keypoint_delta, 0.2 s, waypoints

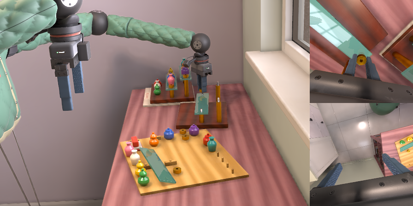R -194 283 945, 0 100 0, 4 0 100, 110. L 170 608 2002, 0 100 0, -41 0 91, 24. Base. Camera 1463, -2 31 95, 100 7 0

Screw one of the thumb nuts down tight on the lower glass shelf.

R500500500 L500507500502501494497501506 B500500500
